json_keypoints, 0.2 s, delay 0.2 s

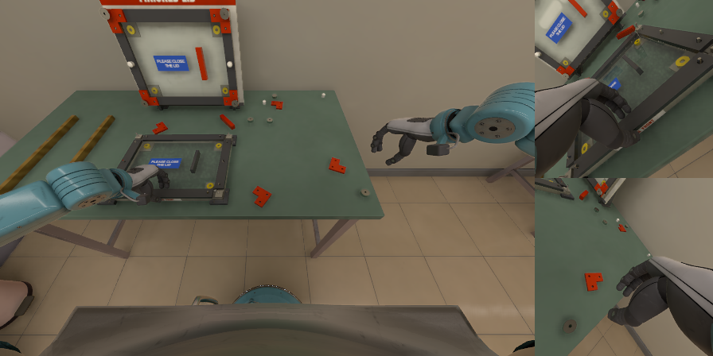R 493 -319 138, 1 0 -100, 95 31 1, 34, tips 15 22 125, 24 71 125, 6 71 125. L 438 324 31, -1 1 -100, -100 0 1, 33, tips 15 -22 124, 24 -70 125, 6 -70 125. Base. Head 0 55. Camera 160 0 500, 57 0 -82, 0 -100 0
{"right": {"points": [492.3, -319.6, 257.9, 467.4, -327.5, 137.7, 518.5, -310.8, 138.0], "thumb": [14.9, 22.1, 124.7], "index": [24.1, 71.1, 125.5], "middle": [6.0, 70.7, 125.3]}, "left": {"points": [438.9, 322.3, 150.9, 411.4, 324.1, 31.1, 464.5, 324.0, 30.7], "thumb": [15.0, -21.7, 124.4], "index": [23.8, -70.1, 124.8], "middle": [6.4, -69.6, 125.1]}, "base": [0.0, 0.0, 0.000], "head": [-0.001, 0.961]}

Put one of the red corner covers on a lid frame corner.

{"right": {"points": [492.4, -319.5, 257.9, 467.5, -327.4, 137.7, 518.6, -310.7, 138.1], "thumb": [14.7, 22.3, 124.7], "middle": [6.0, 70.3, 125.2]}, "left": {"points": [438.7, 296.6, 200.5, 400.8, 301.1, 80.9, 474.6, 295.8, 80.2], "thumb": [14.9, -10.7, 124.4], "index": [23.8, -82.7, 125.8], "middle": [6.4, -83.7, 125.1]}, "base": [0.0, 0.1, 0.000], "head": [0.001, 0.961]}
